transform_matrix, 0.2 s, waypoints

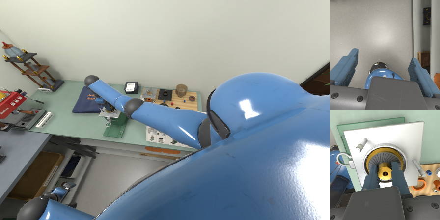R 702 -23 1006, 0 0 -100, 76 -65 0, 25. L 375 387 920, 29 18 -94, 50 -86 -1, 94. Base. Head -38 55. Camera 88 -44 1636, 45 -35 -82, -62 -79 0
right matrix: 0.650 0.760 0.001 0.702 0.760 -0.650 -0.005 -0.023 -0.003 0.004 -1.000 1.006; gripper: 0.025
left matrix: 0.814 0.502 0.292 0.375 0.470 -0.865 0.176 0.387 0.341 -0.006 -0.940 0.920; gripper: 0.094
base: 0.000 0.000 0.000
head: -0.663 0.960

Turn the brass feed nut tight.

right matrix: 0.914 0.406 0.002 0.701 0.406 -0.914 -0.002 -0.024 0.001 0.003 -1.000 1.006; gripper: 0.017
left matrix: 0.814 0.502 0.292 0.376 0.470 -0.865 0.177 0.387 0.341 -0.006 -0.940 0.920
